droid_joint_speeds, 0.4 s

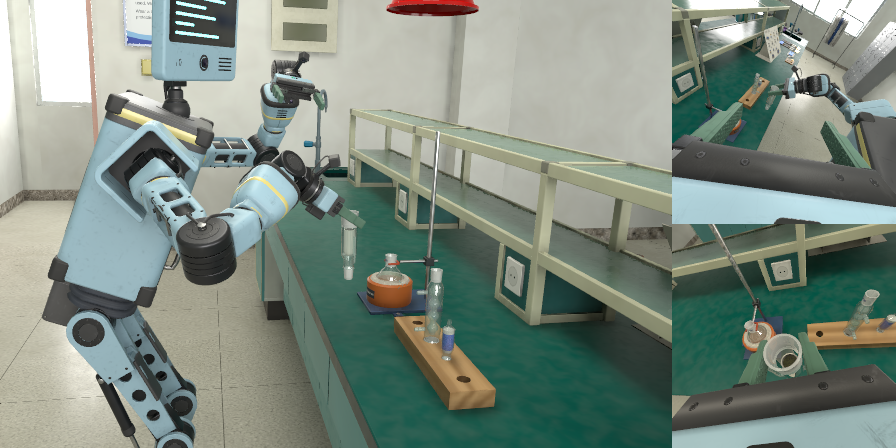R joints 64 68 -32 138 -133 73 50, 495 -286 265, 81 14 -57, 17 -99 -1, 40. L joints 99 33 -26 111 107 -79 8, 416 76 515, 12 -92 -38, -97 -19 15, 110. Torso joints 454. Base. Camera 173 -1636 592, 20 95 -24, 98 -19 3

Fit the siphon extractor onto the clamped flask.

[0.12, -0.20, -0.07, -0.08, -0.06, 0.14, -0.04, 0.71, 0.00, 0.00, 0.00, 0.00, 0.00, 0.00, -0.01, 0.00, 0.000, 0.000, 0.000, 0.000]
